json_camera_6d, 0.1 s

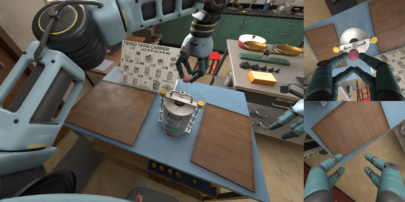R 442 86 392, 0 67 75, 85 -39 35, 48, tips 19 -32 131, 19 32 131, -19 33 131, -19 -32 131. L 134 -95 418, 1 66 75, -76 -48 43, 20, tips 19 16 131, 19 -19 132, -19 -7 128, -19 5 128. Base. Head 16 48. Camera 582, 0 -67 -75
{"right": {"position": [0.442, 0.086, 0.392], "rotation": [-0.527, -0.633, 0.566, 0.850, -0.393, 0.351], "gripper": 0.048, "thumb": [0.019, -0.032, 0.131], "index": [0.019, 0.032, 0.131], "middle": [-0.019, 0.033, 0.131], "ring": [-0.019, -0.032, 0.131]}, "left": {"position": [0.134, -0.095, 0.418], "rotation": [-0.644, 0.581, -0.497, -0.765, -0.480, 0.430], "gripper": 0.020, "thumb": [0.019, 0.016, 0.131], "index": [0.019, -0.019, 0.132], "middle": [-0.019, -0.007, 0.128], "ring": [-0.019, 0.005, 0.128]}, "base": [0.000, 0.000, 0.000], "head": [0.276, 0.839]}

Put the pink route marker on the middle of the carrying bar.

{"right": {"position": [0.442, 0.086, 0.392], "rotation": [-0.527, -0.634, 0.566, 0.850, -0.393, 0.352], "gripper": 0.049, "thumb": [0.019, -0.033, 0.131], "index": [0.019, 0.032, 0.131], "middle": [-0.019, 0.033, 0.131], "ring": [-0.019, -0.033, 0.131]}, "left": {"position": [0.135, -0.089, 0.426], "rotation": [-0.644, 0.582, -0.496, -0.765, -0.480, 0.430], "gripper": 0.005, "thumb": [0.019, 0.006, 0.128], "index": [0.019, -0.002, 0.125], "middle": [-0.019, 0.000, 0.125], "ring": [-0.019, -0.002, 0.125]}, "base": [0.000, 0.000, 0.000], "head": [0.275, 0.839]}
